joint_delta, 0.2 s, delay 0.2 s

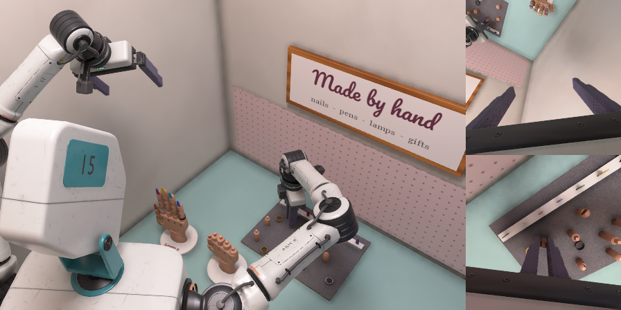R joints 106 51 -124 77 -75 71 96, 529 -391 841, 0 0 -100, -97 -24 0, 16. L joints 151 2 -101 47 -60 97 -127, 496 15 1379, 56 -10 -82, -5 99 -15, 128. Torso joints 321. Base. Camera -338 -342 1930, 73 11 -68, 9 -99 -6

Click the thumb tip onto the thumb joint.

R582513510604503562354484 L500498500496500501498500 B500500500
